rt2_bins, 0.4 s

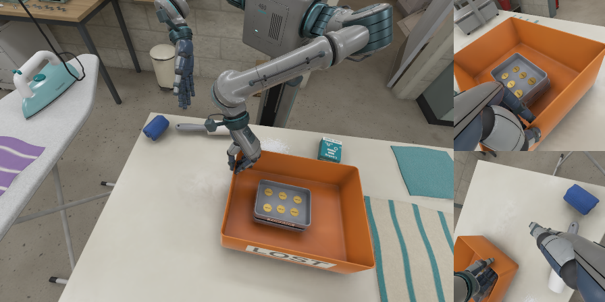R 546 83 235, -9 95 -30, 52 -21 -83, 27, tips 55 104 74, 26 141 92, 4 150 97, -18 142 92, -40 120 81. L 622 285 102, 30 -15 -94, 26 -94 23, 0, tips 17 -42 121, 22 -56 121, 1 -52 123, -12 -49 118, -28 -53 107. Camera 876 474 629, -43 -38 -82, -69 73 2

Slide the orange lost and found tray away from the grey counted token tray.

0 128 128 128 128 128 128 183 128 128 128 128 128 128 128 128 128 128 128 128 128 128 128 156 152 128 128 128 144 253 128 128 128 128 128 128 128 128 128 128 128 128 128 128 128
